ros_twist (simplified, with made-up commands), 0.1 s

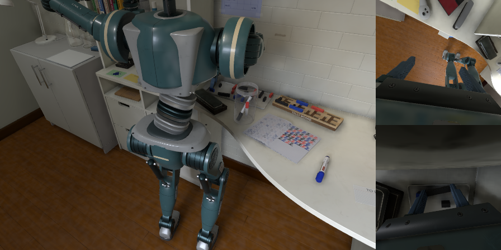R 542 19 26, 0 20 -98, 100 1 0, 57. L 313 337 354, 0 0 -100, 0 -100 0, 110. Base. Camera -684 -364 756, 71 33 -63, 38 -92 -5

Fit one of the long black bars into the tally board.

right_twist: {linear: {x: -0.002, y: 0.001, z: 0.068}, angular: {x: 0.00, y: 0.00, z: 0.00}}
right_gripper: {position: 0.047}
left_twist: {linear: {x: 0.000, y: 0.000, z: 0.000}, angular: {x: 0.00, y: 0.00, z: 0.00}}
left_gripper: {position: 0.110}
cmd_vel: {linear: {x: 0.000, y: 0.000}, angular: {z: 0.00}}
